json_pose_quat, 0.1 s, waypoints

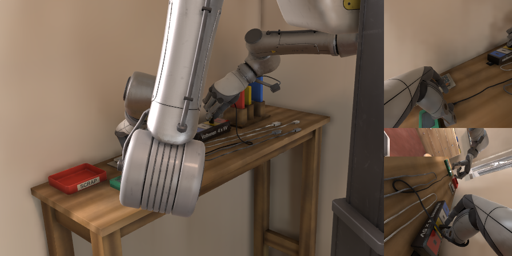R 671 106 59, 44 37 -82, -56 82 6, 2, tips 16 37 134, 17 64 135, 7 48 75, -11 43 68. L 425 330 48, 15 -24 -96, -85 -52 0, 15, tips 16 -29 122, 18 -73 123, 7 -47 80, -11 -44 71. Base. Camera -573 415 449, 93 -18 -31, -21 -98 -4
{"right": {"position": [0.671, 0.106, 0.059], "rotation": [0.279, -0.273, 0.913, 0.119], "gripper": 0.002, "thumb": [0.016, 0.037, 0.134], "index": [0.017, 0.064, 0.135], "middle": [0.007, 0.048, 0.075], "ring": [-0.011, 0.043, 0.068]}, "left": {"position": [0.425, 0.330, 0.048], "rotation": [0.069, 0.862, -0.485, 0.128], "gripper": 0.015, "thumb": [0.016, -0.029, 0.122], "index": [0.018, -0.073, 0.123], "middle": [0.007, -0.047, 0.080], "ring": [-0.011, -0.044, 0.071]}, "base": [0.000, 0.000, 0.000]}

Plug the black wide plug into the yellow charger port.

{"right": {"position": [0.661, 0.099, 0.076], "rotation": [0.283, -0.277, 0.911, 0.120], "gripper": 0.012, "thumb": [0.015, 0.031, 0.134], "index": [0.016, 0.071, 0.136], "middle": [0.007, 0.048, 0.077], "ring": [-0.011, 0.043, 0.071]}, "left": {"position": [0.421, 0.327, 0.056], "thumb": [0.016, -0.030, 0.122], "index": [0.018, -0.072, 0.123]}}
